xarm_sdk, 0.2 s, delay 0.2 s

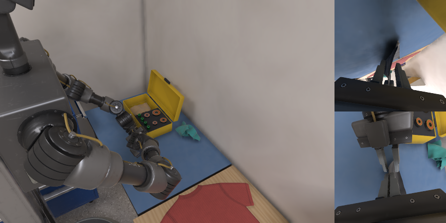R 453 87 92, 39 37 -84, 90 6 44, 2. L 476 115 53, 26 -79 -55, 80 -15 59, 25. Base. Camera 88 -672 1072, 41 64 -65, 85 -52 3
right.set_servo_cartesian([453.2, 86.7, 91.7, 152.4, -17.9, 102.8])
right.set_gripper_position(16)
left.set_servo_cartesian([475.7, 114.5, 53.2, 133.1, 36.3, 47.2])
left.set_gripper_position(196)
base.move(0.0, 0.0, 0.0)

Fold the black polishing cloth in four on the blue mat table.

right.set_servo_cartesian([453.2, 87.0, 91.8, 152.4, -17.9, 102.8])
right.set_gripper_position(0)
left.set_servo_cartesian([477.3, 110.6, 50.3, 133.2, 36.3, 47.3])
left.set_gripper_position(142)
